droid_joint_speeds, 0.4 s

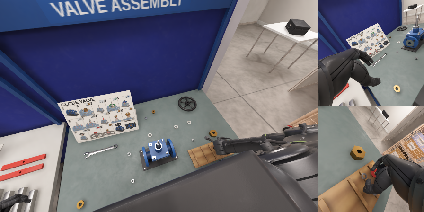R joints 9 69 -77 97 3 -63 147, 249 -464 40, 0 0 -100, 34 -94 0, 16, tips 14 19 90, 14 59 91, 6 37 62, -9 33 55, -18 33 49. L joints -54 36 51 106 107 -71 -51, 224 443 260, 0 -40 -92, -93 34 -14, 47, tips 13 -10 104, 20 -69 105, 5 -69 105, -8 -34 55, -18 -33 50. Torso joints 941. Base. Head -18 53. Camera 121 -23 803, 57 -19 -80, -31 -95 0

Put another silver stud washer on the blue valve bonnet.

[0.00, -0.17, 0.01, -0.26, -0.03, 0.10, -0.02, 0.80, 0.000, 0.000, 0.000, 0.000, 0.000, 0.000, 0.000, 0.000, 0.000, 0.000, 0.000, 0.000, 0.000, 0.000, 0.000, 0.00, 0.00, 0.00, 0.00, 0.00, 0.00, 0.00, 0.43, 0.000, 0.000, 0.000, 0.000, 0.000, 0.000, 0.000, 0.000, 0.000, 0.000, 0.000, 0.000, 0.000, 0.000, 0.000, 0.000, 0.000, 0.000, 0.000, 0.00, 0.00]
